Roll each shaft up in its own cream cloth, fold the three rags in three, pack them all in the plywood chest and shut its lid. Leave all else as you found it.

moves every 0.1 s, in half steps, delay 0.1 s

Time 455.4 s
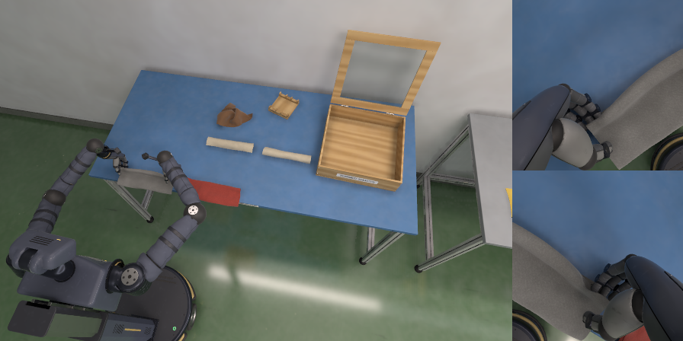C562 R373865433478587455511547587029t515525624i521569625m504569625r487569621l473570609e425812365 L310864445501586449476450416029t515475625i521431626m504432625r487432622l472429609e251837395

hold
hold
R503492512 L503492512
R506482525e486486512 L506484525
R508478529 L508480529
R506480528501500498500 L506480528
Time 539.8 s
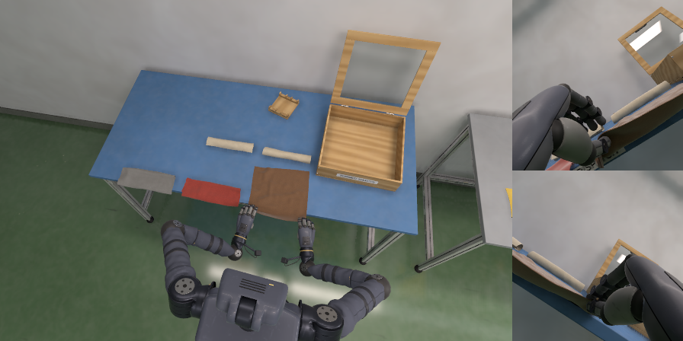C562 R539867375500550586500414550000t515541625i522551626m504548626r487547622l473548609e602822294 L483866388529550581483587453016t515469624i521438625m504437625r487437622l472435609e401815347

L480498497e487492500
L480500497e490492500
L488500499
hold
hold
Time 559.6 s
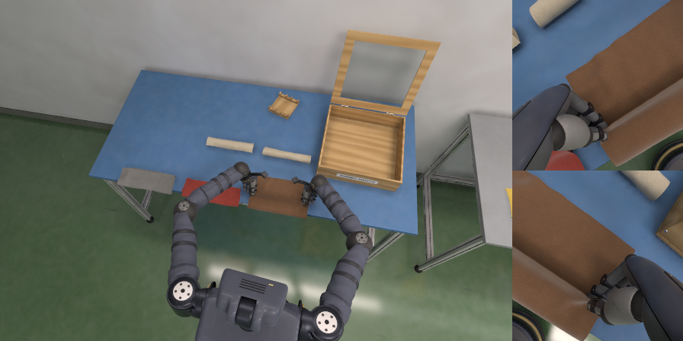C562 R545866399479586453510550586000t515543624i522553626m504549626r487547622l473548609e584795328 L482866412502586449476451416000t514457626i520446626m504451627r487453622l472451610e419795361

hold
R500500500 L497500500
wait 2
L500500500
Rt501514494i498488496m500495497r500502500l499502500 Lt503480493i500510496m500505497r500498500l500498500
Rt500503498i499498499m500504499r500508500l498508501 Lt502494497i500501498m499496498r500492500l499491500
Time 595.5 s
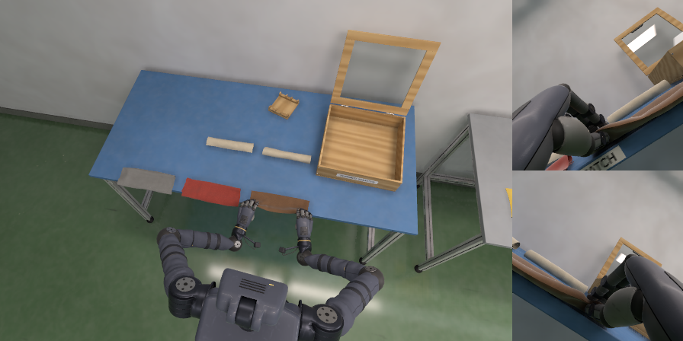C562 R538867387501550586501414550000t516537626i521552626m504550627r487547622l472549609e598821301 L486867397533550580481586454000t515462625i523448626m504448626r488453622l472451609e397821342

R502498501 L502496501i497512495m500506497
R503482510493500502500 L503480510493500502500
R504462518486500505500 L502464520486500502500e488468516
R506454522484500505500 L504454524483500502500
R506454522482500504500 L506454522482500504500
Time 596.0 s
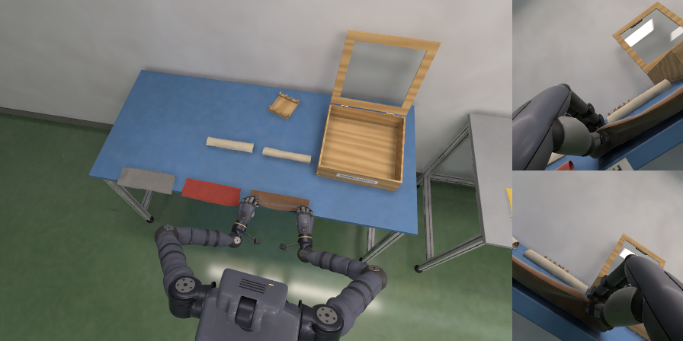C562 R539861390500557582503418557000t516537626i521552626m504550627r487547622l472549609e601817302 L486861401532557575480582446000t514461625i521447626m504448626r488453622l472451609e395816344

R504454524483500502500e519456512 L504454524484500505500
R506454525485500503500 L506454525484500505500
R506456525484500505500 L506454525485500503500
R506456525484500505500 L506456525485500503500e496458518
R504454524485500503500 L506456522485500503500e498452519
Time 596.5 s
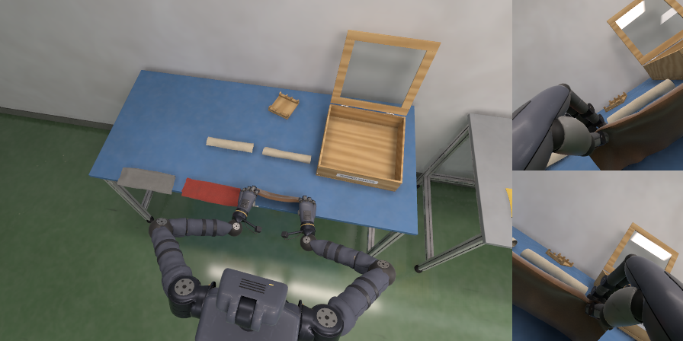C562 R540849396498569572505428569000t516537626i521552626m504550627r487547622l472549609e605806305 L488849407530569566477572434000t514461625i521447626m504448626r488453622l472451609e393806348

R504454521486498502500 L505454519485500503500e499458514
R503452512489500501500 L502452514488500503500e495464509
R502450507492500501500 L501450508493500502500e492466507
R501450506493500502500 L502450504494500501500e495466506
R501450506494500501500 L502450504494500501500
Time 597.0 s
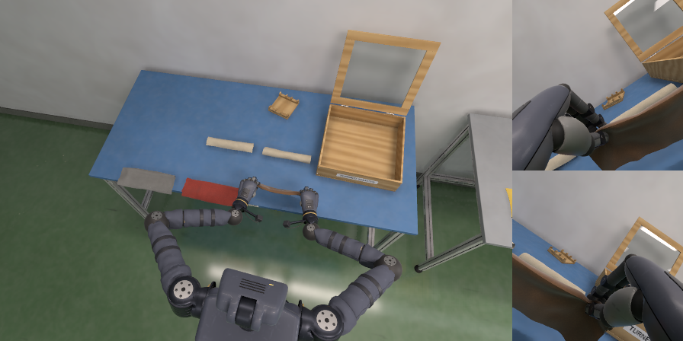C562 R541838400497576565506435576000t516537626i521552626m504550627r487547622l472549609e607797306 L488838410528576559476565428000t514461625i521447626m504448626r488453622l472451609e392797350

R502452504494500501500 L501450506493500502500
R502452504493500502500e505464504 L501452506493500502500
R501450506493500502500e504462505 L501452506494500501500
R501450506494500501500e501466506 L501450506494500501500
R501450506494500501500e503464502 L501450506494500501500
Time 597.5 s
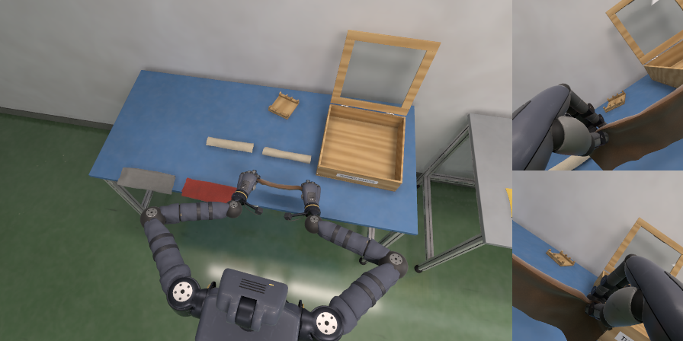C562 R541823401496580560507440580000t516537626i521552626m504550627r487547622l472549609e608786307 L489823412528580554475560424000t514461625i521447626m504448626r488453622l472451609e390786352

R502454504494500501500e500468503 L502454504494500501500
R502472501e503478500 L502472501
L500490500499500502500
hold
R499500502
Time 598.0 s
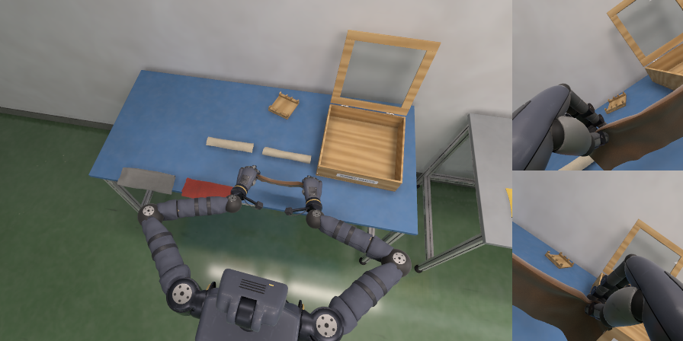C562 R541817401495581558507442581000t516537626i521552626m504550627r487547622l472549609e609781308 L489817412527581551475558422000t514461625i521447626m504448626r488453622l472451609e390782352

hold
hold
hold
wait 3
B502500496
B506500487
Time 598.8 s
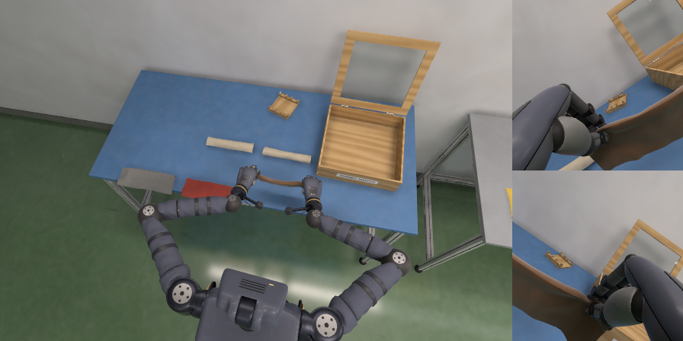C562 R541817401495581558507442581000t516537626i521552626m504550627r487547622l472549609e609782308 L489817412527581552475558422000t514461625i521447626m504448626r488453622l472451609e391782353

B512500474
R506502502 L506502502 B518499461
B523499449
R507502501 B527499441
L503500500 B531498434
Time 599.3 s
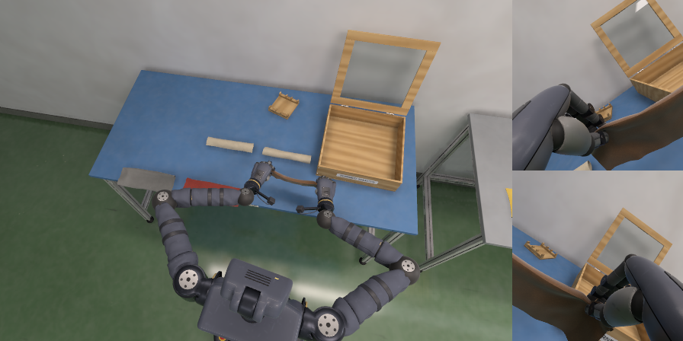C562 R564817401504581558518442580000t516537626i521552626m504550627r487547622l472549609e619782297 L513817419534581547464558427000t514461625i521447626m504448626r488453622l472451609e411782376

B533498428
L503500500 B534498426
L503500500 B534498427
B534498428
B531498433
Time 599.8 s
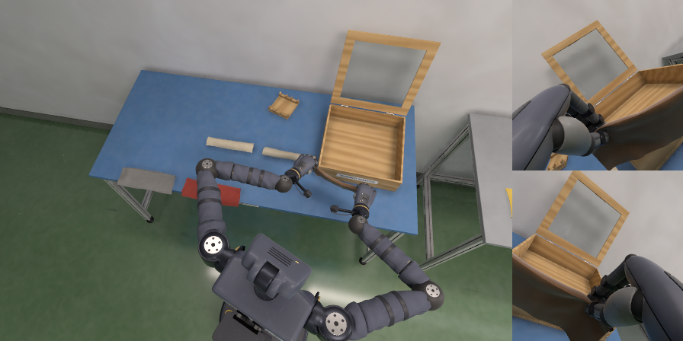C562 R607817391519581555539442572000t516537626i521552626m504550627r487547622l472549609e632782275 L564817422545581536445558439000t514461625i521447626m504448626r488453622l472451609e454782409

B528498439
B524499449
B519499461
L494498501 B513499472
R494498501 B507499485
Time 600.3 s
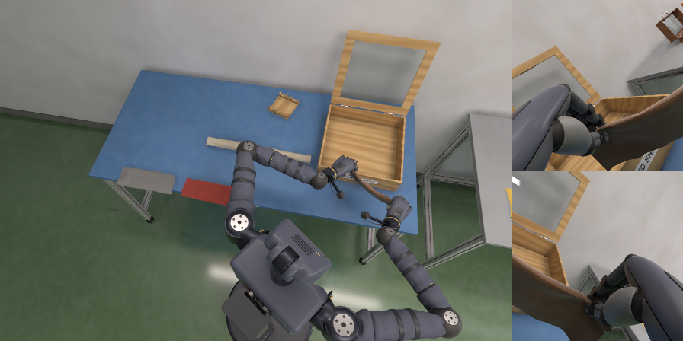C562 R636817376529581550552442563000t516537626i521552626m504550627r487547622l472549609e637782260 L600817415551582527434557451000t514461625i521447626m504448626r488453622l472451609e486782423

R493498502 L493498499 B505499496
L494498501 B513500501
R499498502 B526500501
B540500501
B550500501
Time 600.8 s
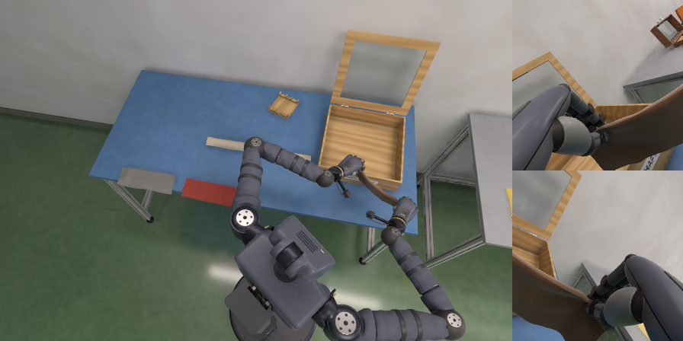C562 R642816379531581550553442562000t516537626i521552626m504550627r487547622l472549609e645782267 L606816419553581526434558452000t514461625i521447626m504448626r488453622l472451609e495782431

B556500502
B558500502
B557500502
B551500501
L498498499 B542500501
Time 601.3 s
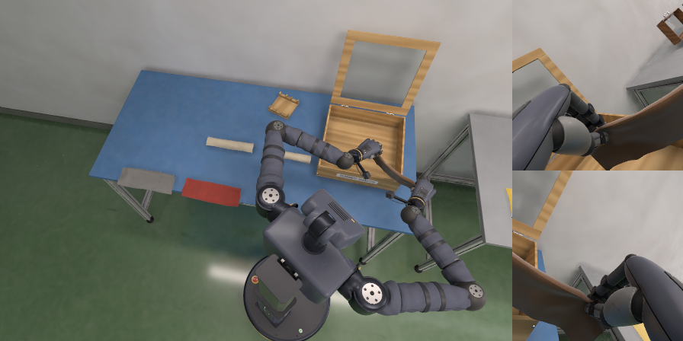C562 R666817401530581550553442562000t516537626i521552626m504550627r487547622l472549609e667782288 L630817441552581526434558452000t514461625i521447626m504448626r488453622l472451609e516782451

B529500501
B515500500
B506500504
B507500516
B513500533
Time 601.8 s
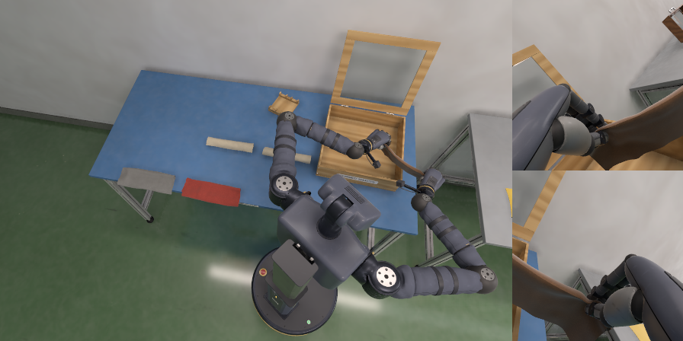C562 R673817410530581550552442563000t516537626i521552626m504550627r487547622l472549609e675782297 L636817449552581527435558451000t514461625i521447626m504448626r488453622l472451609e520782457

R503506510 B520501548
R505508514499500502500 L503508512 B525501560
B528501566
R494498501 B528502569
B527502568
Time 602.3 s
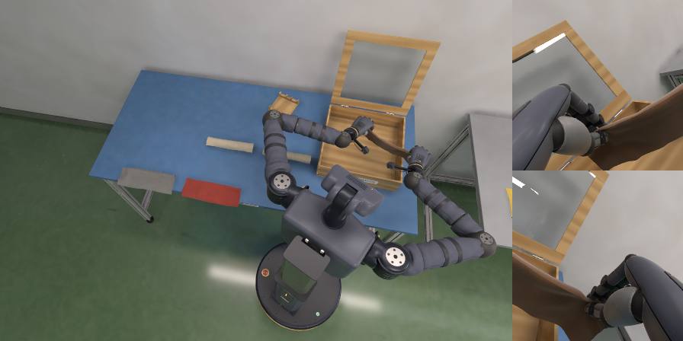C562 R660817446518581555539443572000t516537626i521552626m504550627r487547622l472549609e685782338 L616817476545581536446557439000t514461625i521447626m504448626r488453622l472451609e499782460

L497498498 B524501559
R501500498 B520501547
B514501534
R502496494 L502498494 B507500517
R502496491 L503496492
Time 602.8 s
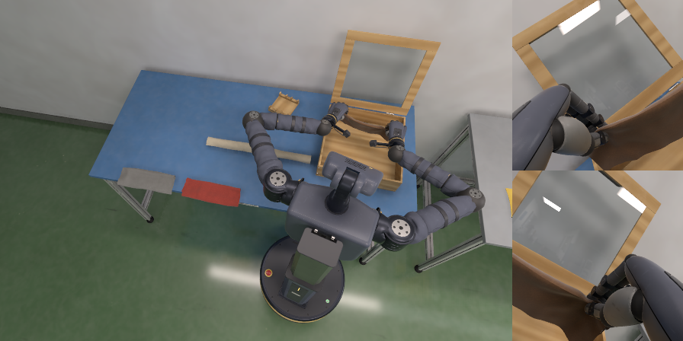C562 R642818474508582557525443578000t516537626i521552626m504550627r487547622l472549609e687782367 L594817496538581544458557430000t514461625i521447626m504448626r488453622l472451609e484782458

hold
hold
hold
hold
hold
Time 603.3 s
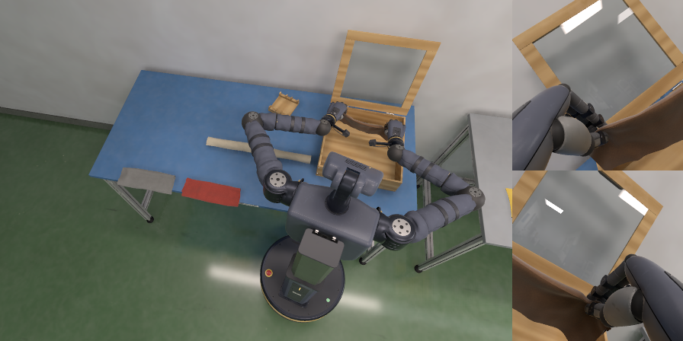C562 R643817473508581558525442578000t516537626i521552626m504550627r487547622l472549609e688782367 L594817495538581544458558430000t514461625i521447626m504448626r488453622l472451609e485782459

hold
hold
hold
R516508528500494500500 L516510522500494500500
R533516556500488500500 L531518542500488500500
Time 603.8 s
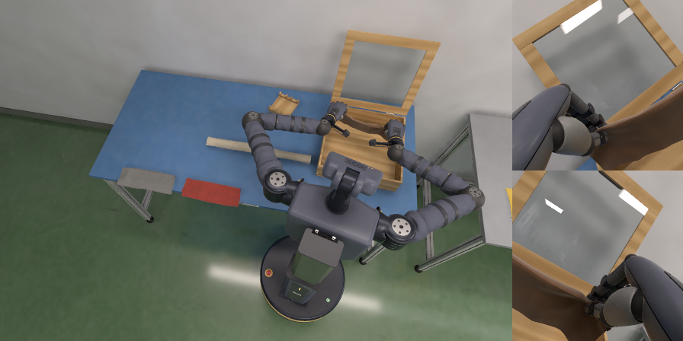C562 R643817473508581558524442578000t516537626i521552626m504550627r487547622l472549609e687782367 L595817495538581545458558430000t514461625i521447626m504448626r488453622l472451609e487783459

R542520566500488500500 L538522549500486500500
R544518567500488500500e490500523 L538522549500484500500e557514509
R542516566500486500500e488496526 L536522548501484498500e562510508
R538516562503486500500e485502529 L531522545501486498500
R533526556503490500500 L521536534500492500500
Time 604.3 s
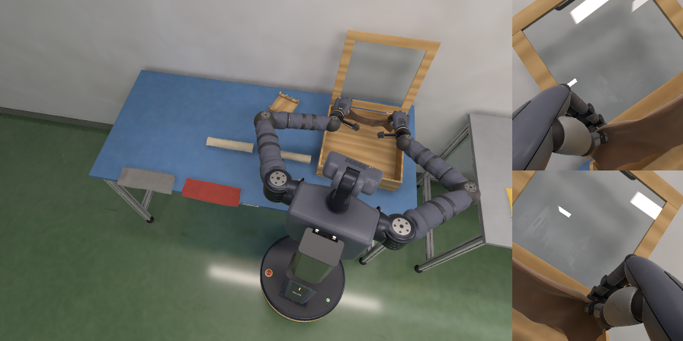C562 R654822491501582558515443581000t516537626i521552626m504550627r487547622l472549609e684783373 L604823509531581549469558425000t514461625i521447626m504448626r488453622l472451609e502786462

R528540549500492500500 L513552525500496500500
R517556536 L505562519
R510568526 L505560516
R506572522 L505560516
R505568519 L505556516e516526495
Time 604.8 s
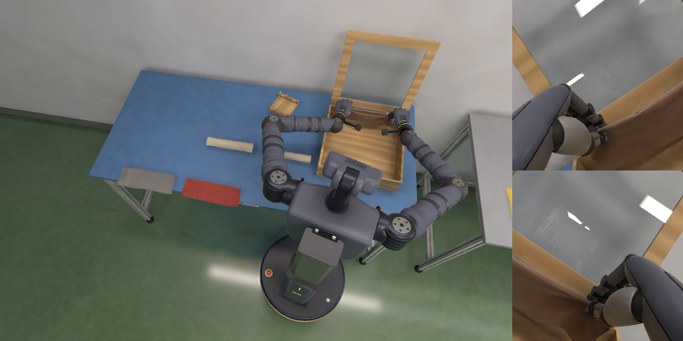C562 R659837502498582558511443581000t516537626i521552626m504550627r487547622l472549609e678794380 L607838516530581550471558424000t514461625i521447626m504448626r488453622l472451609e508796460

R503544510 L503534510
R500514503 L500510503
hold
hold
hold
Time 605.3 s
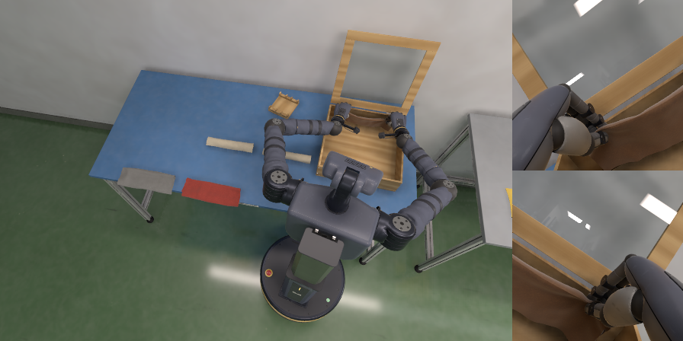C562 R659844504498581558511442581000t516537626i521552626m504550627r487547622l472549609e676799381 L607844518530581550471558424000t514461625i521447626m504448626r488453622l472451609e509797460

hold
hold
hold
hold
hold
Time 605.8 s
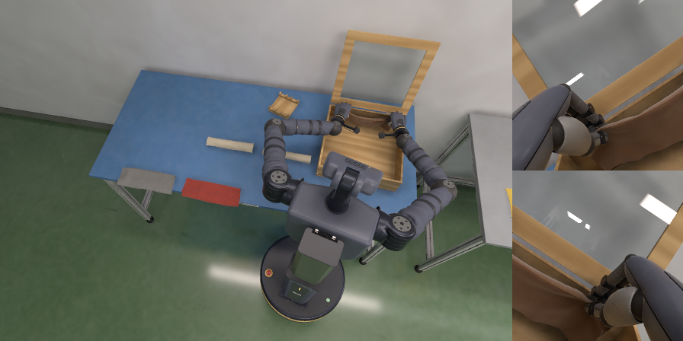C562 R659844504498581558511442581000t516537626i521552626m504550627r487547622l472549609e676799381 L607844518530581550471558424000t514461625i521447626m504448626r488453622l472451609e509797460

hold
hold
R500502500 L498502499
R498516493497500500500 L498516493497500500500
R495530486493500502500 L495530486493500502500
R496536482490500503500 L495536484490500503500
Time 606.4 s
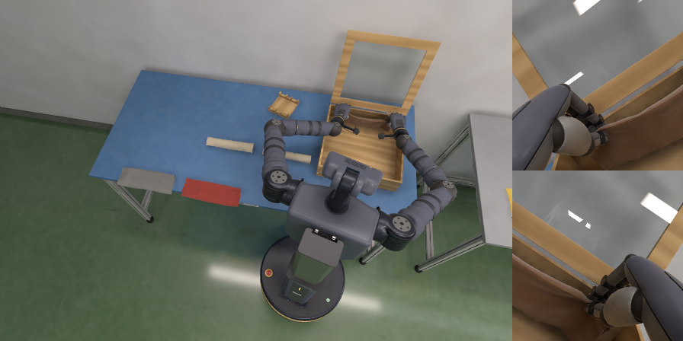C562 R659848503497583556511444582000t516537626i521552626m504550627r487547622l472549609e676800381 L607847516529583548470556422000t514461625i521447626m504448626r488453622l472451609e509799460

R495536481490500503500 L495536481490500503500
R494534478490500503500e504494498 L494534478490500503500
R492534474490500503500 L494532475490500503500
R492530474490500503500 L492532474489500504500e498504499
R492530474488500503500 L492530474489500504500e498504499
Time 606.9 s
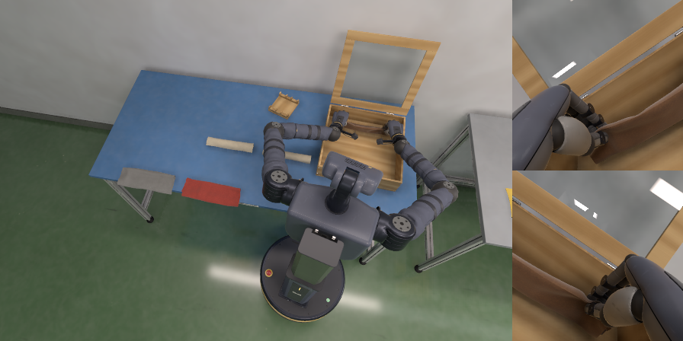C562 R657857496495587548513452587000t516537626i521552626m504550627r487547622l472549609e677799379 L605857510527588540469547417000t514461625i521447626m504448626r488453622l472451609e508802459

R494524472488500503500 L491524473490500503500e496504499
R492520468490500503500 L490524467490500503500e491504498
R490520464490500503500 L489520466490500503500e491504498
R490518467490500503500 L490516467490500503500e491504498
R493510479 L493510479e496504499
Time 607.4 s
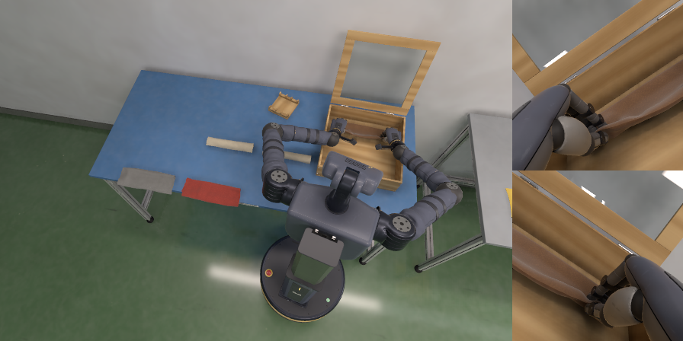C562 R655864487493592540514461591000t516537626i521552626m504550627r487547622l472549609e680797377 L603863501525591532468539414000t514461625i521447626m504448626r488453622l472451609e506803458

hold
hold
hold
hold
hold
Rt501519493i499490496m500495496r500503500l499502500 Lt503482493i500510496m501504497r499498500l500498500
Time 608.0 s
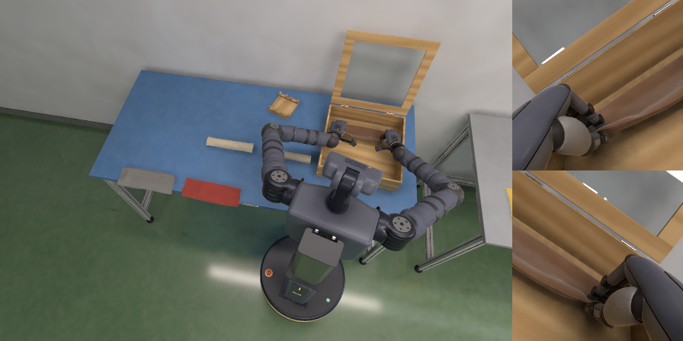C562 R655864487493592539514462591000t516537626i521552626m504550627r487547622l472549609e680797377 L603864500525592531468538413000t514461625i521447626m504448626r488453622l472451609e506803458

R500498500t500505497i500505501m499507499r500508500l498508501 L500498500t502496497i500498499m500494499r499492500l498490501
Rt499489498i500515500m500517499r499523500l498520501 Lt501513499i500485500m500482500r499481501l499480501
Rt499482499i500519500m500520499r499524500l500521500 Lt500519500i499480501m500486500r500480501l500479500
Rt499480500i500517499r500517500 Lt500521500i500482499m500485500r501486500l501485499
Rt499489501m500510500r501508500l501508499 Lt500511500i500491499r501491499l501492499
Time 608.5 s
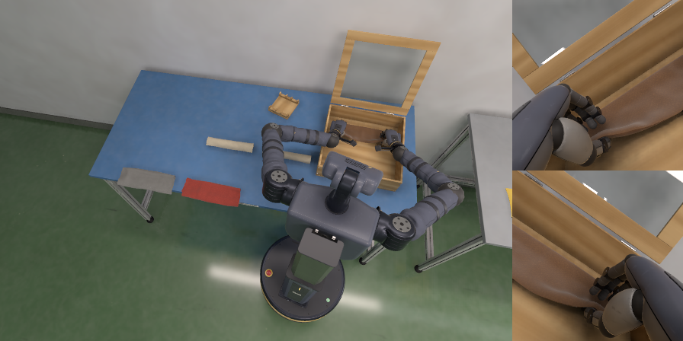C562 R655864487493592539514462591031t515524624i521570626m504569625r487571622l471571610e680796377 L603864500525592531468538413031t515477624i521429627m504432625r487432622l471429610e506803458

Rt500497500i500503499l501505499 Lt500503500r500494499l501495500
Rm500502500 Ll501497500
Rl501502500
Lr500499500
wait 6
R495488481 L496488479
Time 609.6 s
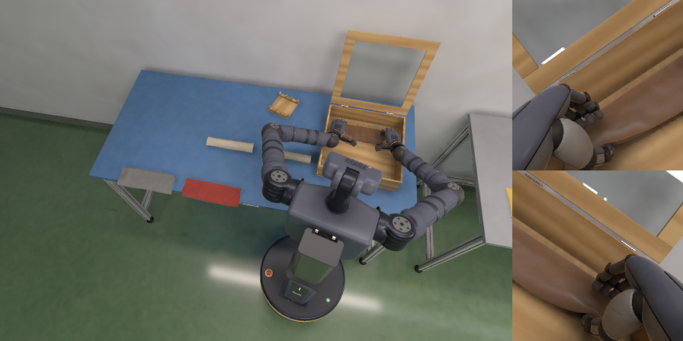C562 R655864487493592539514462591038t515521624i521573625m504573625r488574622l472576609e680796377 L603864500525592531468538413038t515480624i521426625m504427625r487426622l473424609e506803458

R488474460503500500500 L491474460501500498500
R490458457 L488460457504500498500e482484504
R491452465506500499500 L489452466506500499500
R493446479507500498500 L494446478508500499500
R495446486510498497500e514478478 L497446488510500497500
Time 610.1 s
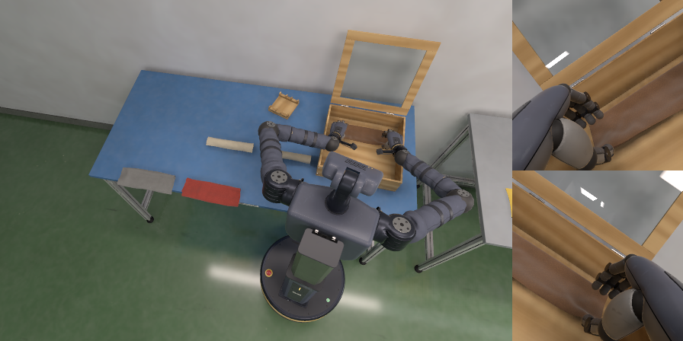C562 R652853478494590543514458590038t515521624i521573625m504573625r488574622l472576609e686793367 L601852491526590535469543415038t515480624i521426625m504427625r487426622l473424609e502800459

R497442490510498497500 L497444490510500497500
R497444488510500497500 L497442488510500497500e492472507
R497442488510500497500 L497440488510500497500
R497442488510500497500 L497442488510500497500
R496442489510500497500 L496444489510500497500
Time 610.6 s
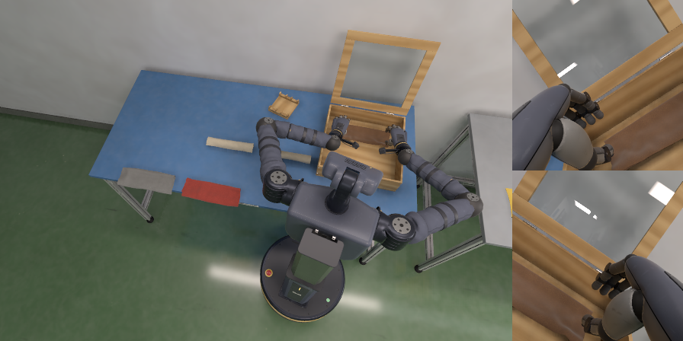C562 R652837475496586551512449585038t515521624i521573625m504573625r488574622l472576609e689787361 L600837488528585544470551420038t515480624i521426625m504427625r487426622l473424609e500794460

R496444489510500497500 L496444489510500497500
R497444488510500497500 L497444488510500497500e499474504
R496446489510500497500 L499446489510500497500
R499466494 L499466492
L500490497
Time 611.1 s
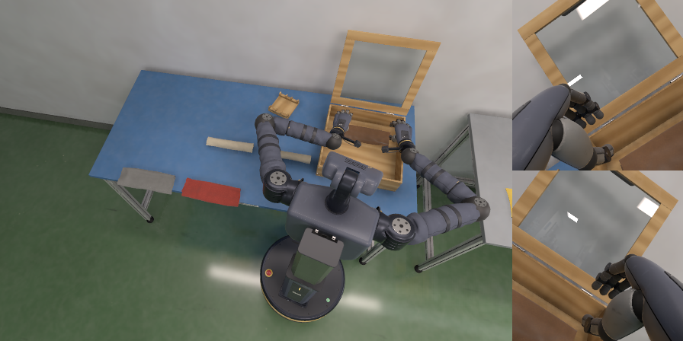C562 R651823472498581558511442581038t515521624i521573625m504573625r488574622l472576609e691784357 L599823485530581550471558424038t515480624i521426625m504427625r487426622l473424609e499789461

hold
hold
hold
hold
B499500498
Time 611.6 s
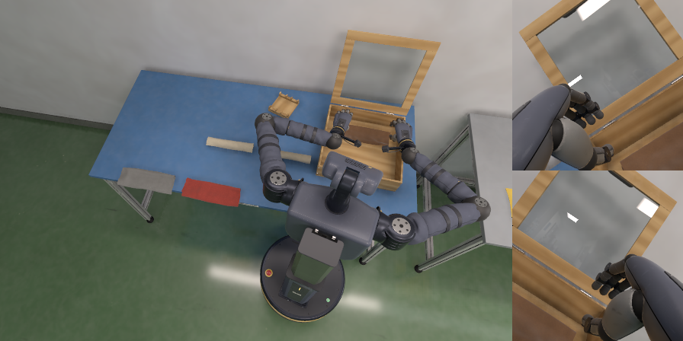C562 R651823473498581558511442581038t515521624i521573625m504573625r488574622l472576609e691784357 L599823486530581550471558424038t515480624i521426625m504427625r487426622l473424609e499789461

B498500491
B495500481
B492500471
R502498494 B490500462
L502496494 B488501453
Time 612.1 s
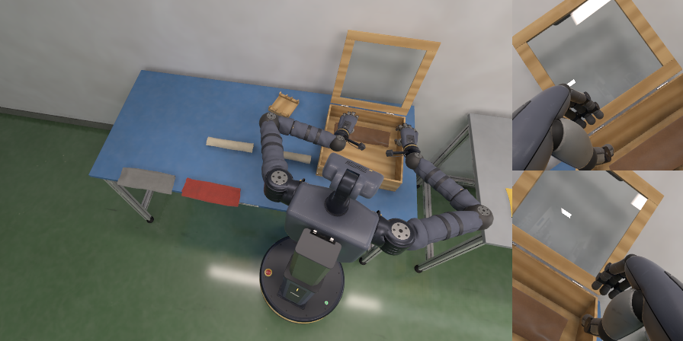C562 R660823462503581558517443580038t515521624i521573625m504573625r488574622l472576609e690784343 L609823479534581548465558426038t515480624i521426625m504427625r487426622l473424609e507789462

L502498497 B485501445
R501500498 B483501439
B481501433
R500498497 B480501427
L500498497 B479502423
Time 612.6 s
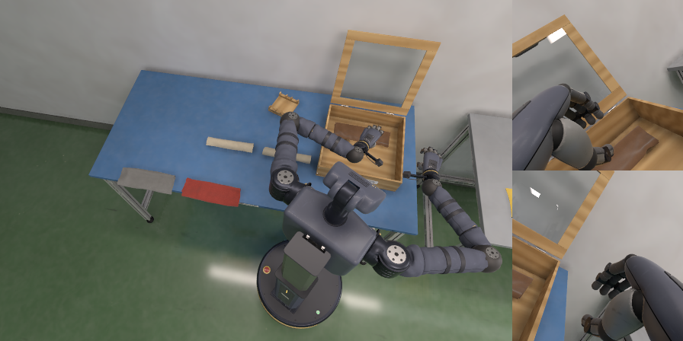C562 R681823425516581556536442574038t515521624i521573625m504573625r488574622l472576609e682784302 L636823454544581538449558437038t515480624i521426625m504427625r487426622l473424609e532789462

R500498497 L501500498 B479502420
B478502419
B478502419
B478502420
B478502423
